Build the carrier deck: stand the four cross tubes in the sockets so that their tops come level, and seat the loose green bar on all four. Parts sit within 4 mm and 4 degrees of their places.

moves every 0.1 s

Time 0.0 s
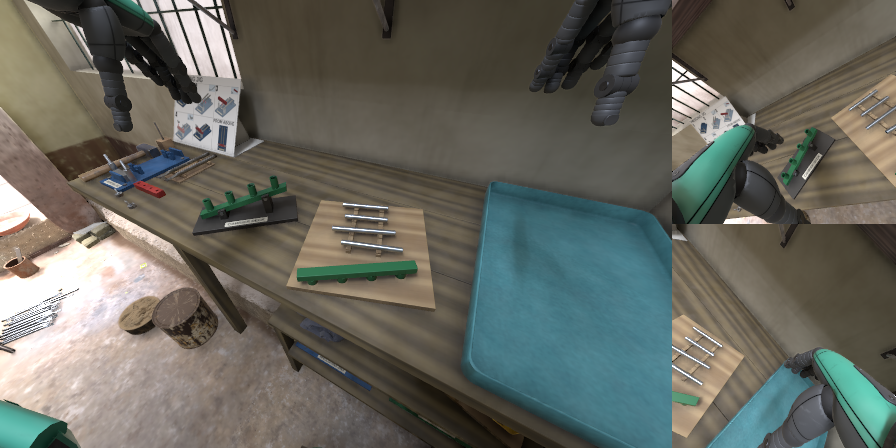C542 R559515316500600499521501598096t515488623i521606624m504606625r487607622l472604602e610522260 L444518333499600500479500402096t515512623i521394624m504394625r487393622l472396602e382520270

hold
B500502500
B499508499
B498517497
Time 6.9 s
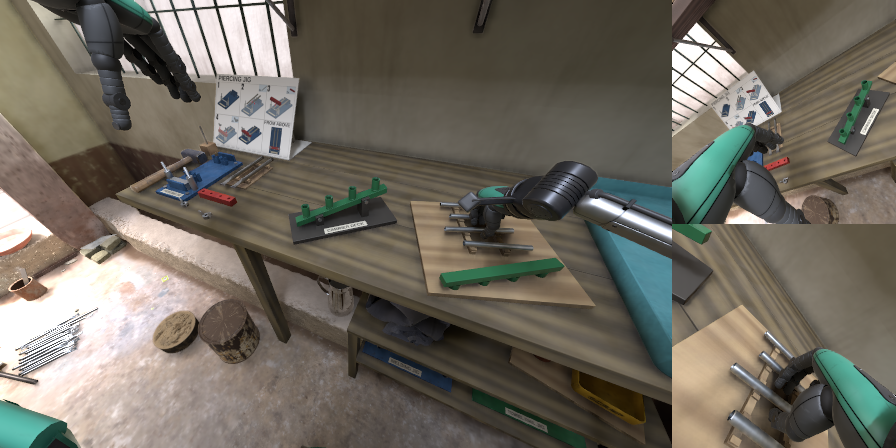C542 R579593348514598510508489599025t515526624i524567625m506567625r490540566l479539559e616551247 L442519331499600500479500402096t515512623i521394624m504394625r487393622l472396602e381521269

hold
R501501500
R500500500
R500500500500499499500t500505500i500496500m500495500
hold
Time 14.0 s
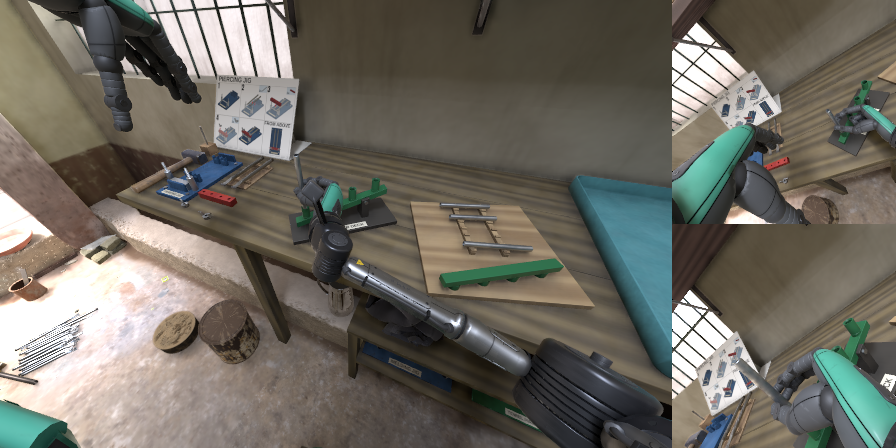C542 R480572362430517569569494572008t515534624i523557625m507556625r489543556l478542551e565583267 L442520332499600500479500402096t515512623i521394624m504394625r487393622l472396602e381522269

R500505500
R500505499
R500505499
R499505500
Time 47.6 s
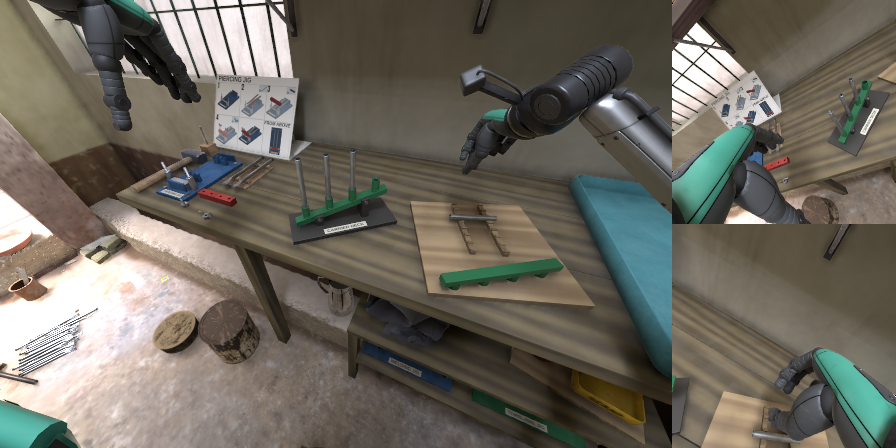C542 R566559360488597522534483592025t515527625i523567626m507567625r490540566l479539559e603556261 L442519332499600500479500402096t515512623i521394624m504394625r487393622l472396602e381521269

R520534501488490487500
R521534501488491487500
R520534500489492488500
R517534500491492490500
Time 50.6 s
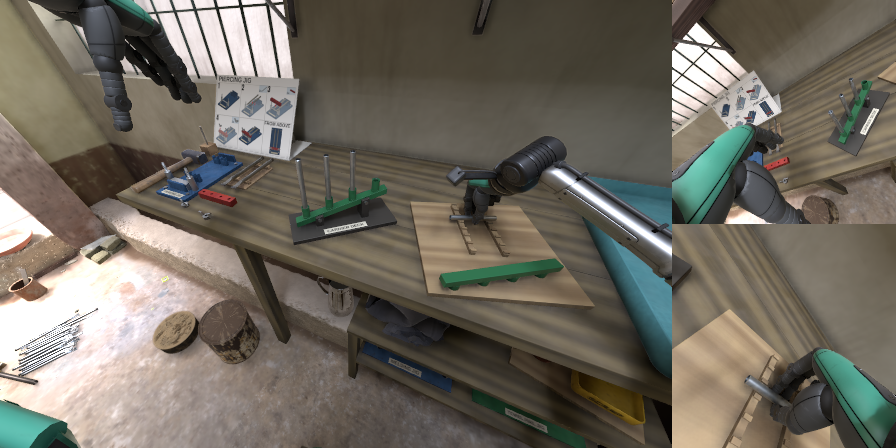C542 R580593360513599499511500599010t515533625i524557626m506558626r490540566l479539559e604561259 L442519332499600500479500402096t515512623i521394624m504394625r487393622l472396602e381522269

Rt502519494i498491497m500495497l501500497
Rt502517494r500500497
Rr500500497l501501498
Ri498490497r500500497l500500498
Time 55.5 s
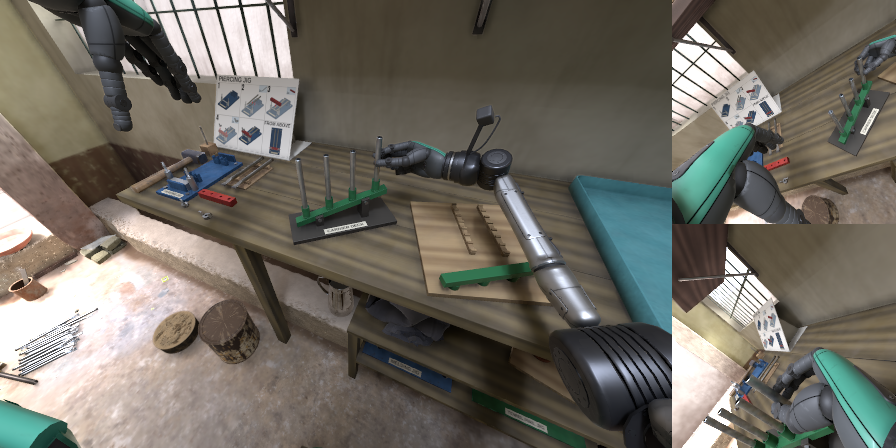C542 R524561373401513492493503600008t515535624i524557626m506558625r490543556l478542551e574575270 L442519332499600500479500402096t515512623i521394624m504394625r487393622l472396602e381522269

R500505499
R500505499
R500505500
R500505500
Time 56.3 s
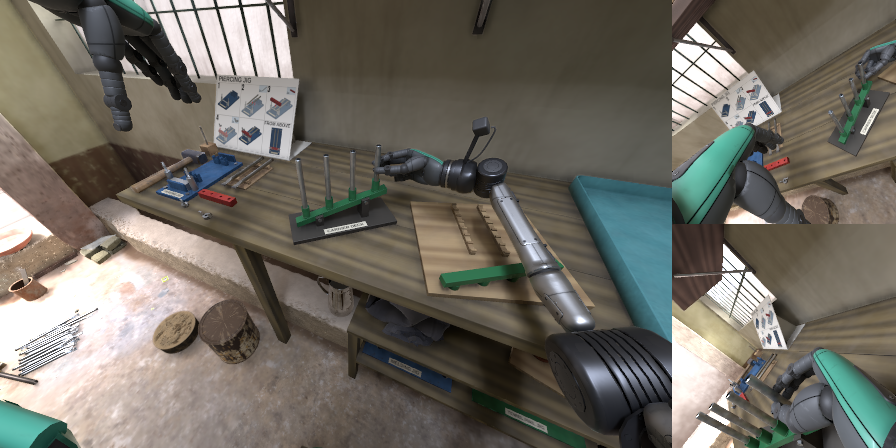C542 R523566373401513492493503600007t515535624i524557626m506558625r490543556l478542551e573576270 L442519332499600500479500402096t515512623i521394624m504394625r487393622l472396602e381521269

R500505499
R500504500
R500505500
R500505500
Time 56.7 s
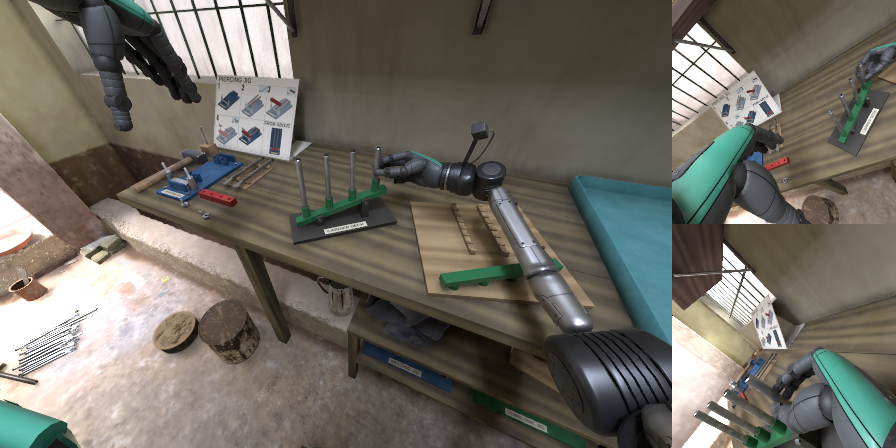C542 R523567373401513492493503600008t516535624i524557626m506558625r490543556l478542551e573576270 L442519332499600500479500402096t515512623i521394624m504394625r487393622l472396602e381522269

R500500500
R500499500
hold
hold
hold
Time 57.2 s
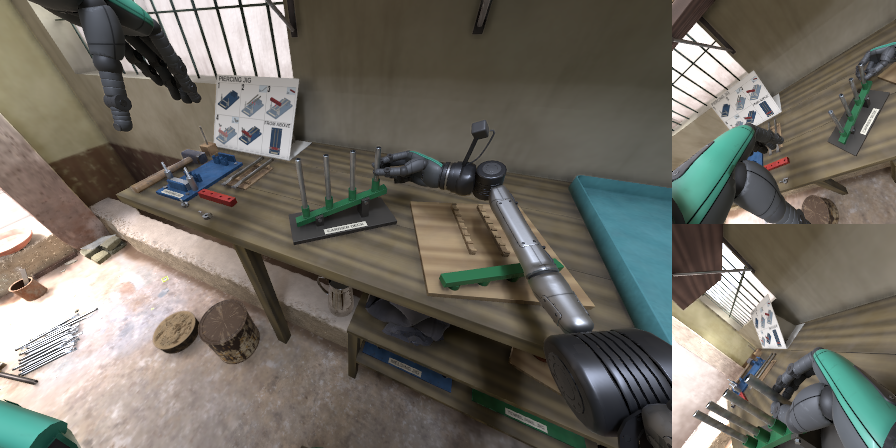C542 R523567373401513492493503600008t516535624i524557626m506558625r490543556l478542551e573576270 L442519332499600500479500402096t515512623i521394624m504394625r487393622l472396602e381521269

hold
Rt502512496i498491497m500496498
Rt501505499i499497499m500498500
Rt500499500i500501500m500501500
Rt500499500i500501500m500501500
Rt500498500i500502500m500502500
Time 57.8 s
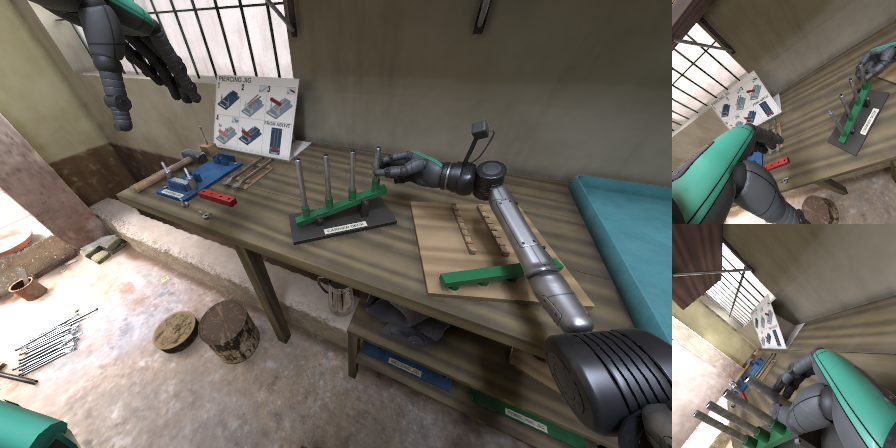C542 R524567373401513492493503600010t516534625i524558626m506559625r490543556l478542551e573576270 L442519332499600500479500402096t515512623i521394624m504394625r487393622l472396602e381521269

Rt500498500i500502500m500502500
Rt500495500i500506500m500505500r500499501l500500501
Ri500506499r500498504
Rr500499503l501498505
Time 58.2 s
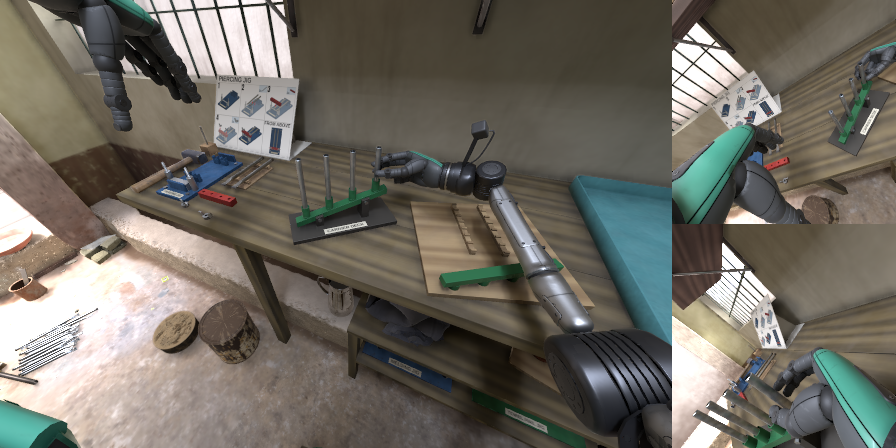C542 R523567373401513492493503600020t516529625i524563626m506564625r490542557l478542552e573576270 L442519332499600500479500402096t515512623i521394624m504394625r487393622l472396602e381521269

Rt499499499r500499506l500499503
Rt499500500r500499505
Rr500500504l501498503
Ri500499500r500500502l501499504
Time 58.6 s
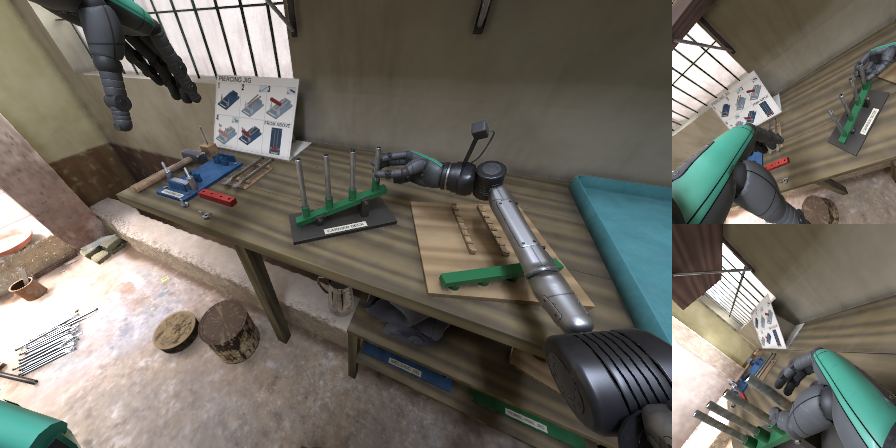C542 R523567373401513492493503600022t515528625i524565625m506565625r490541563l478540556e573576270 L442519332499600500479500402096t515512623i521394624m504394625r487393622l472396602e381521269

Rr500500502l501499503
hold
Rl500500501
R501499500t500499499i500502500m500502500r500500501
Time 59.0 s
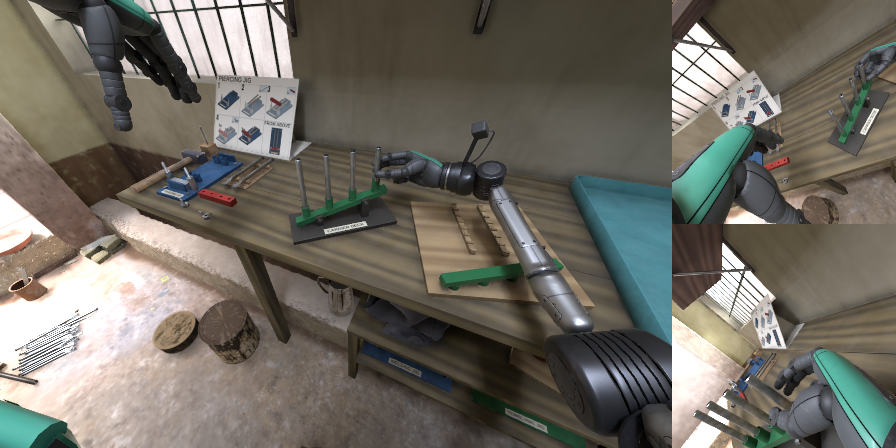C542 R523567373401513492493503600022t515528625i524564625m506565625r490541565l479539559e573576270 L442519332499600500479500402096t515512623i521394624m504394625r487393622l472396602e381521269

R503498500
R508497500t500499500
R514496499500500499500
R519494496500500497500t500494500i500505500m500505500
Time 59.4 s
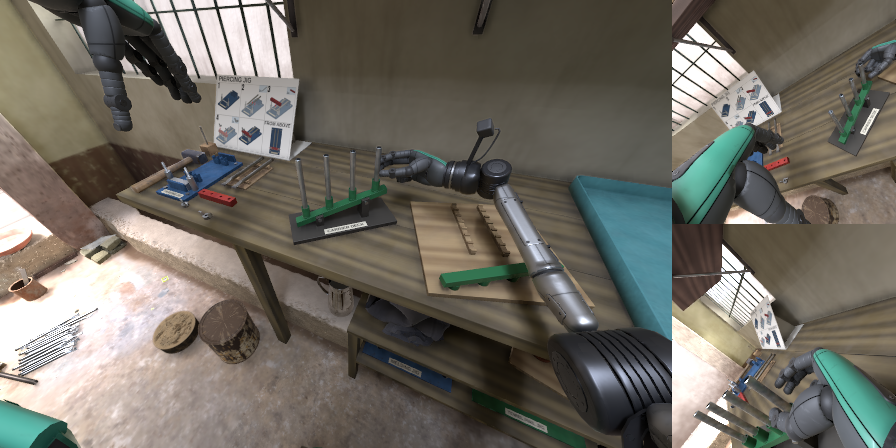C542 R527566373401514492493503600025t515527624i524566625m506567625r490541566l479539560e574576270 L442519332499600500479500402096t515512623i521394624m504394625r487393622l472396602e381522269

R524490491501499494500t500491500i500509500m500509500
R528488485501499489500
R530487479502499485500
R530489474502499483500
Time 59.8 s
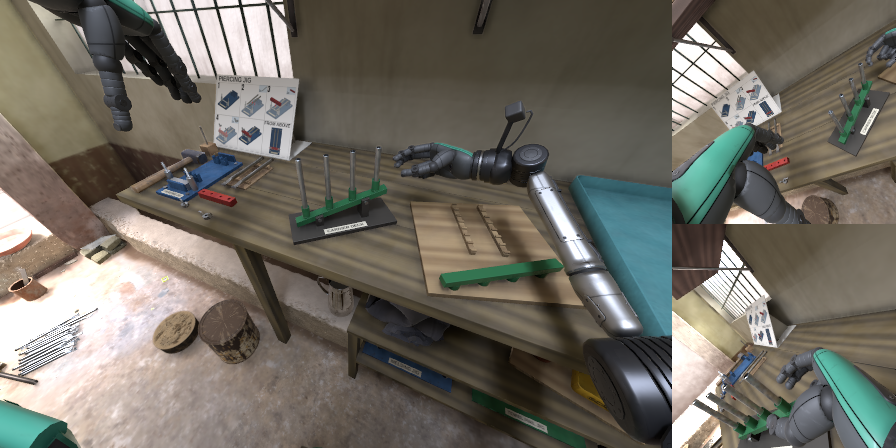C542 R537562367404528492492503600041t515519624i524575625m506575625r490541566l479539560e583574266 L442519332499600500479500402096t515512623i521394624m504394625r487393622l472396602e381521268

R530492470503498482500
R529495468503498481500
R528499467502498480500
R527501467502498480500
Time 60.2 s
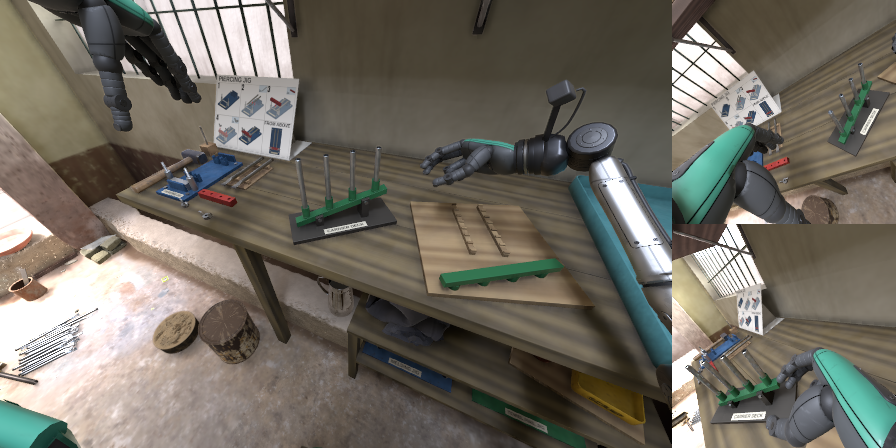C542 R548561356413549492491501600042t515518624i524575625m506576625r490541566l479539560e596573258 L442519332499600500479500402096t515512623i521394624m504394625r487393622l472396602e381522269

R527502467502498481500
R527503466502498481500
R526504466502498481500e527490472
R525505466502498480500
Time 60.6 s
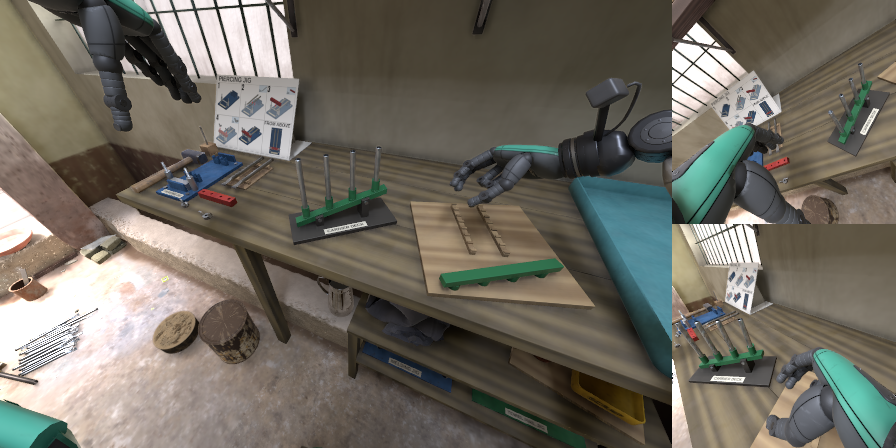C542 R559563342431572492490501599042t515518624i524575625m506576625r490541566l479539560e607570248 L442519332499600500479500402096t515512623i521394624m504394625r487393622l472396602e381522269

R524506467502498481500
R523510468502498481500
R520516469502499481500
R516521471502499481500
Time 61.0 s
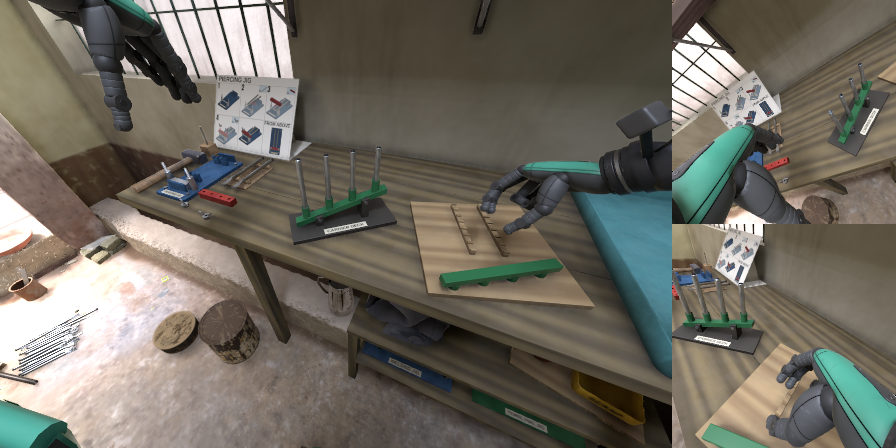C542 R571569328456590494488501599042t515518624i524575625m506576625r490541566l479539560e616566235 L442519332499600500479500402096t515512623i521394624m504394625r487393622l472396602e381522269

R513526475502498483500
R510528480502498486500
R507527485501499489500
R504522490501499493500
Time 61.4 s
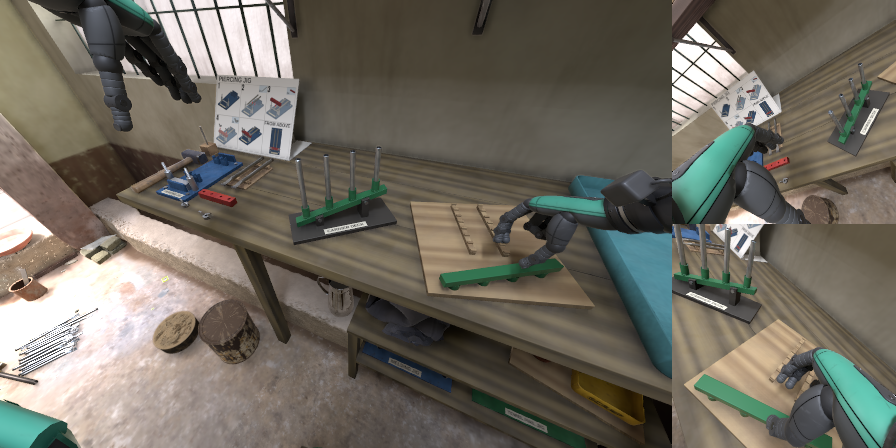C542 R576579320474597496487500599042t515518624i524575625m506576625r490541566l479539560e620564223 L442519332499600500479500402096t515512623i521394624m504394625r487393622l472396602e381522269

R501516496500500497500
R501509499
R500504500
hold
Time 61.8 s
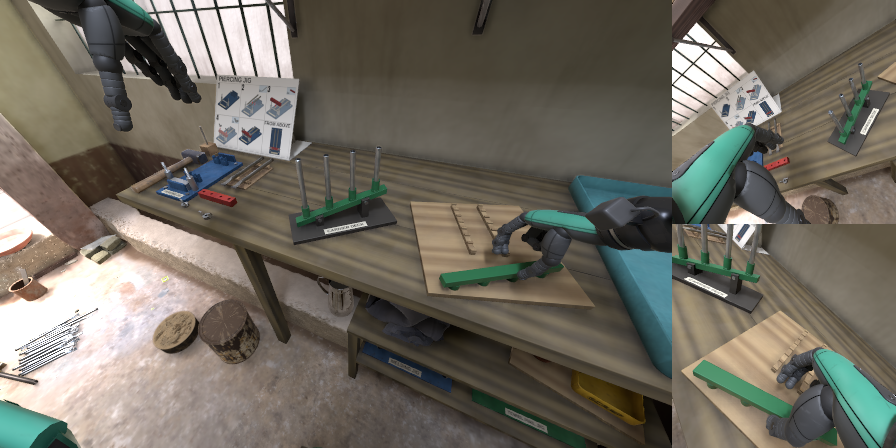C542 R577585318479598496487501599042t515518624i524575625m506576625r490541566l479539560e620564221 L442519332499600500479500402096t515512623i521394624m504394625r487393622l472396602e381522269

hold
R498502499
R496506498
R495511498501499500500
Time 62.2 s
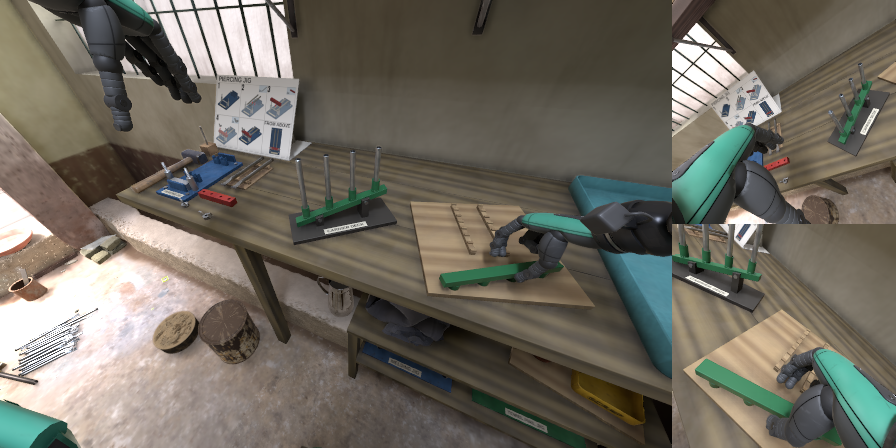C542 R576587318479598496487501599042t515518624i524575625m506576625r490541566l479539560e620564220 L442519332499600500479500402096t515512623i521394624m504394625r487393622l472396602e381522269

R496513498
R497512499
R498508500
R499504500
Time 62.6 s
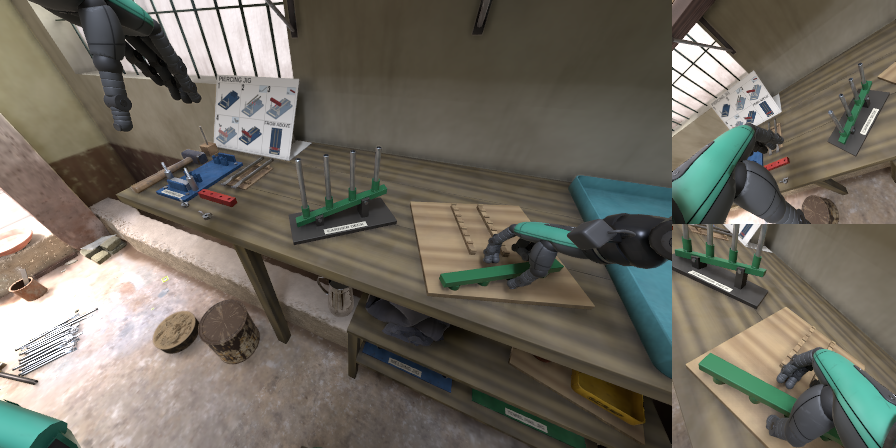C542 R575591317479598497486500599042t515518624i524575625m506576625r490541566l479539560e620565219 L442519332499600500479500402096t515512623i521394624m504394625r487393622l472396602e381522269

hold
hold
Rt500506500i500495500m500495500
hold
Rt500506500i500495500
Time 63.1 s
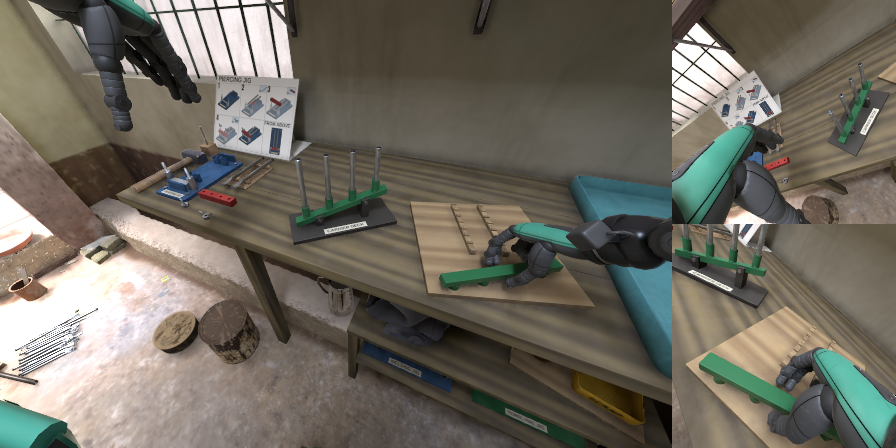C542 R574591317479598497486500599035t515522624i524572625m506572625r490541566l479539560e620565219 L442519332499600500479500402096t515512623i521394624m504394625r487393622l472396602e381522269

Rt500505500i500495500m500495500
Rt500504500i500495500
Rt500504500i500495500m500495500
Rt500504500i500495500m500495500
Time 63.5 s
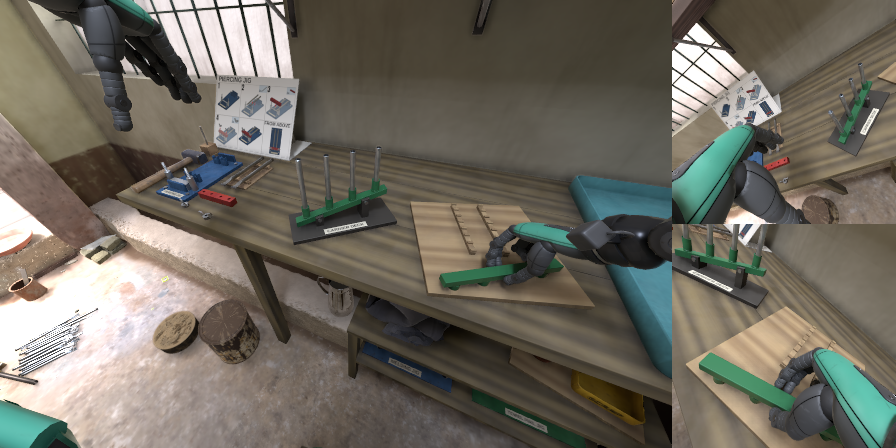C542 R575591317479598497486500599023t515528624i524565625m506566625r490541566l479539560e620565219 L442519332499600500479500402096t515512623i521394624m504394625r487393622l472396602e381522269

Rt500504500i500495500m500495500
Rt500499500i500495500m500495500
Rt500501500i500499500m500499500
Rt501509498i499496499m500498499r500500499l500500499
Rt502518495i499494498m500495498r500500497l501500497
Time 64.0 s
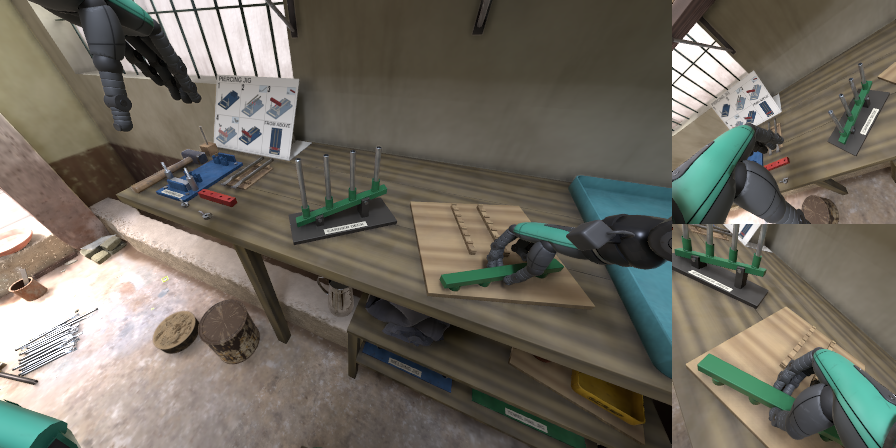C542 R575591317479598497486500599019t515528625i524562626m506563625r490541566l479539559e620565219 L442519332499600500479500402096t515512623i521394624m504394625r487393622l472396602e381522269

Rt502522492i498491496m499492496
Rt502520493i498490496r500500497l501501497
Rt502520493i498489496m499490496r500500497l501501497
hold
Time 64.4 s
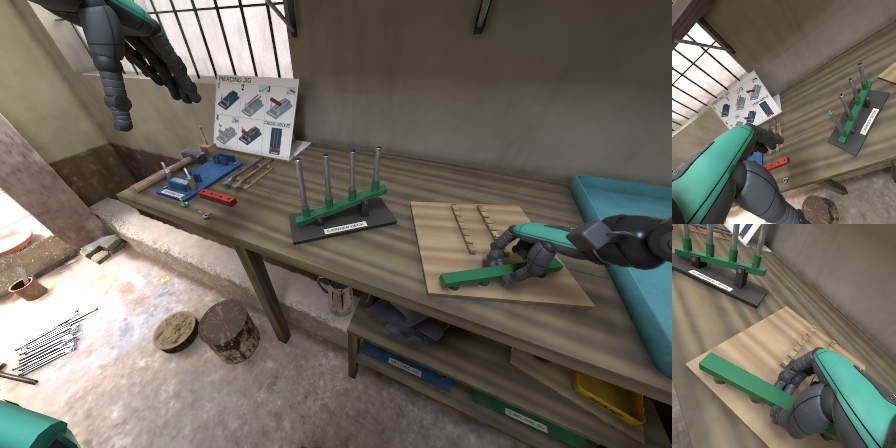C542 R574591317479598497486500599017t515531624i523562625m506563625r490541562l479539556e620565219 L442519332499600500479500402096t515512623i521394624m504394625r487393622l472396602e381521269

Ri499489497r500500497l500500498
hold
Rr500501497l500500498
R500498500
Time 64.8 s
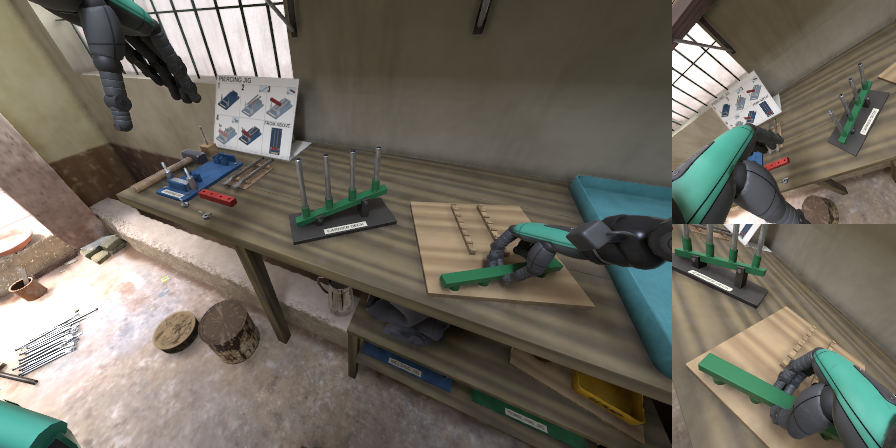C542 R575591317479598497486500599017t515531624i524562625m506562625r490541559l479540553e620565219 L442519332499600500479500402096t515512623i521394624m504394625r487393622l472396602e381522269

R500495500
R499488501r499501498l500501499
R497480502
R492472505
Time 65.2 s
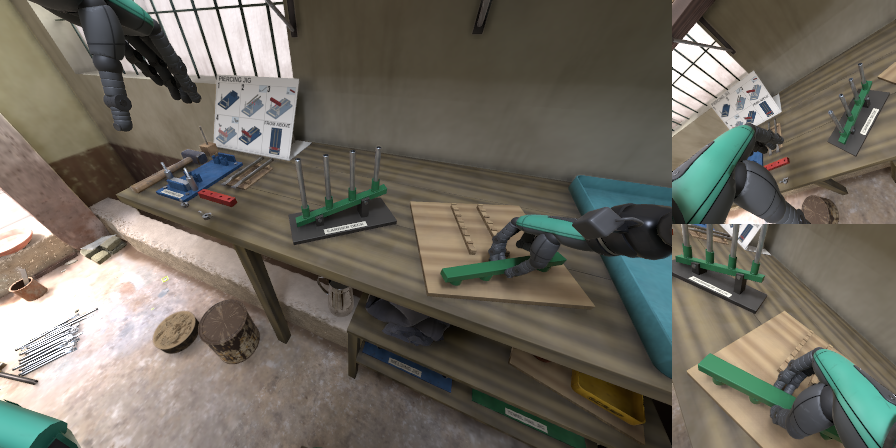C542 R574586318479598497486500599017t515531624i524562626m506562625r490542557l479541552e620565220 L442519332499600500479500402096t515512623i521394624m504394625r487393622l472396602e381521269

R486464508500499500500r500501499l500501499
R480458513
R475454517500498500500
R471454519
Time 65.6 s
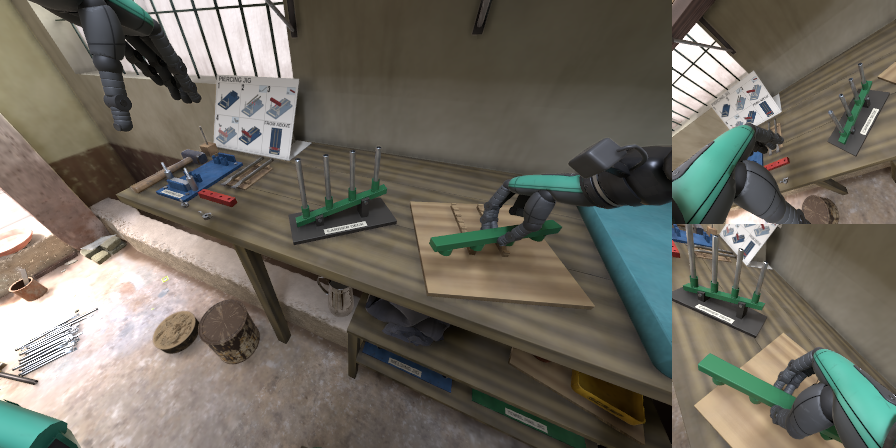C542 R565569323479598496484500599017t515531624i524562626m506562625r490543556l478542551e616565235 L442519332499600500479500402096t515512623i521394624m504394625r487393622l472396602e381521269

R469456520500498500500
R466459521500498500500
R464461523500498500500
R462463525
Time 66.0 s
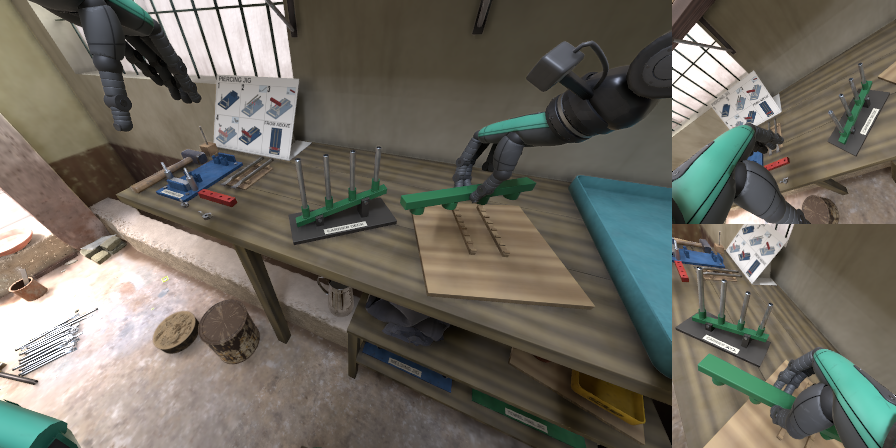C542 R551553333479598495481501598017t515531624i524562626m506562625r490543556l478542551e607560255 L442519332499600500479500402096t515512623i521394624m504394625r487393622l472396602e381521269

R461465525500499500500
R460468525500498500500
R460472526
R458478527501498500500
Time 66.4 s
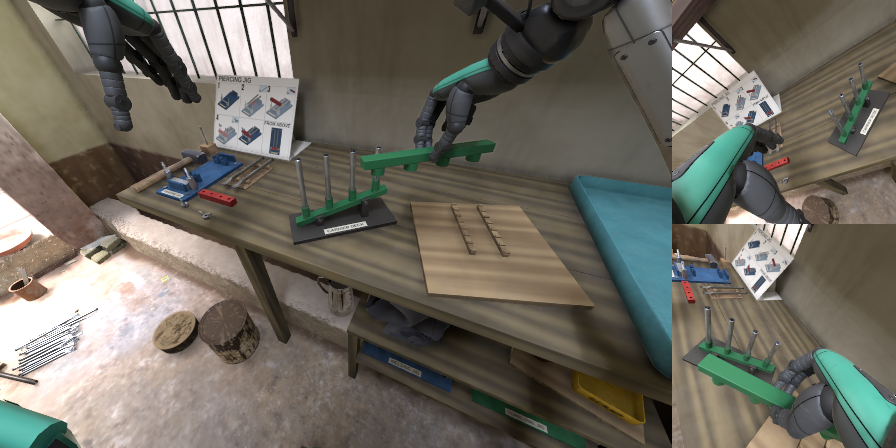C542 R535541343479598494479502598017t515531624i524562626m506562625r490543556l478542551e594550272 L442519332499600500479500402096t515512623i521394624m504394625r487393622l472396602e381521269

R456486528
R454493530501498500500
R454498531
R454501531501499500500
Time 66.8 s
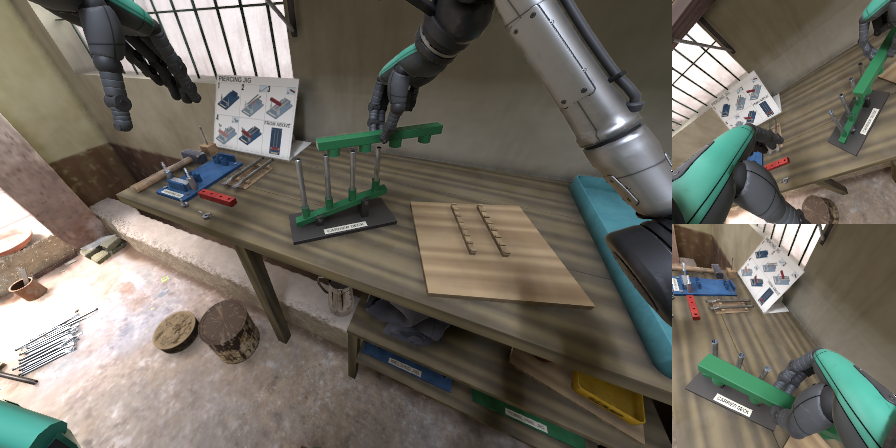C542 R516539356480598493477502597017t515531624i524562626m506562625r490543556l478542551e577542281 L442520332499600500479500402096t515512623i521394624m504394625r487393622l472396602e381521269

R456504529501498500500
R462505525
R470506520501499501500e474487504
R481507513e486490502
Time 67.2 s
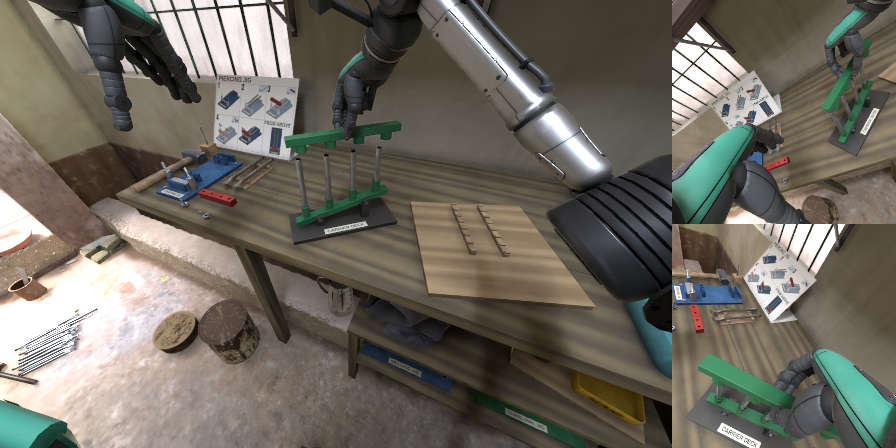C542 R503541365480598493475502597017t515531624i524562626m506562625r490543556l478542551e562535285 L442520332499600500479500402096t515512623i521394624m504394625r487393622l472396602e382521268

R491506507e496495500
R498504503e501499500
R500501501
hold
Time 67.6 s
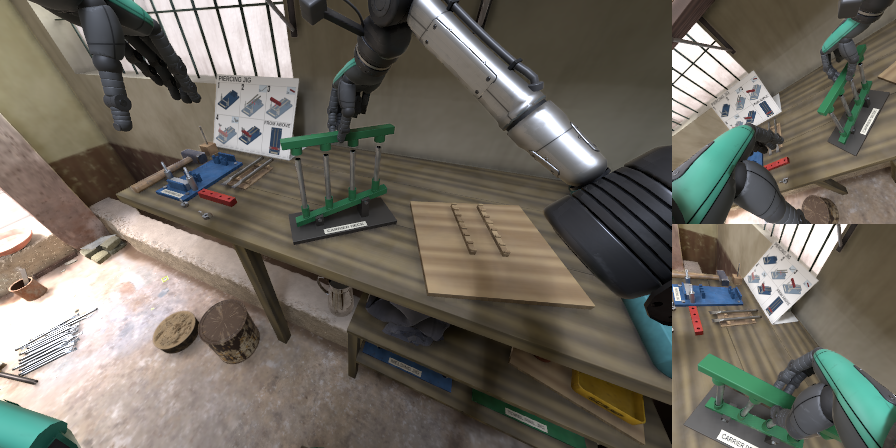C542 R500543367479598493475501597017t515531624i524562626m506562625r490543556l478542551e561534285 L442519332499600500479500402096t515512623i521394624m504394625r487393622l472396602e381521268

hold
hold
R500499500501500500500
R500501500
R500503500501501500500
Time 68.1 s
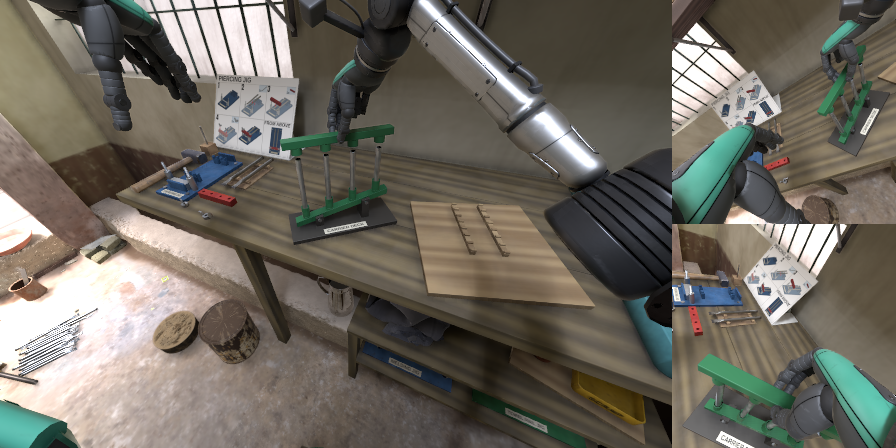C542 R500543367479598494475500597017t515531624i524562626m506562625r490543556l478542551e561534285 L442519332499600500479500402096t515512623i521394624m504394625r487393622l472396602e381521269

R500504500
R500504500501501500500
R500503500
R500503499
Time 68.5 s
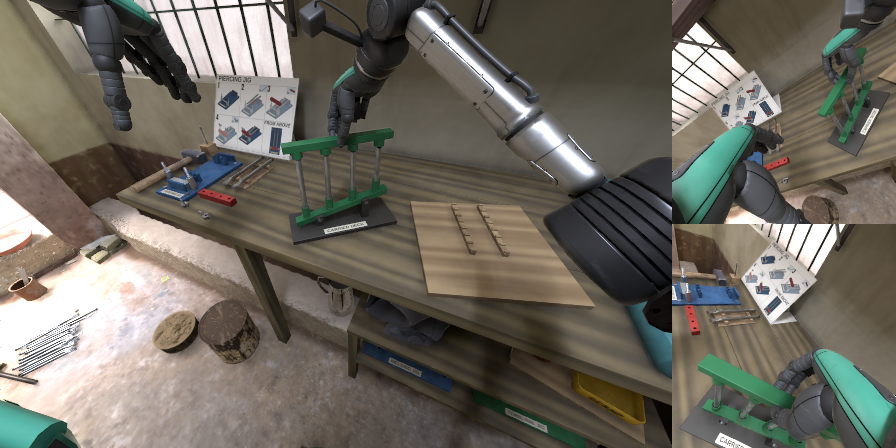C542 R500545367479598495476499597017t515531624i524562626m506562625r490543556l478542551e562536285 L442519332499600500479500402096t515512623i521394624m504394625r487393622l472396602e381521268

R500504499
R500504499
R500504500
R500503500
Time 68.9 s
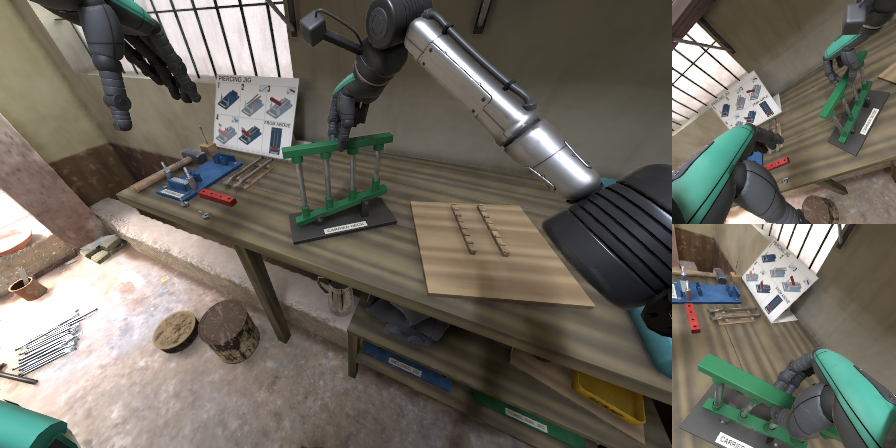C542 R500548367479598495476500597017t515531624i524562626m506562625r490543556l478542551e562537285 L442519332499600500479500402096t515512623i521394624m504394625r487393622l472396602e381521268

R500504499
R500503499
R500504499
R500503500
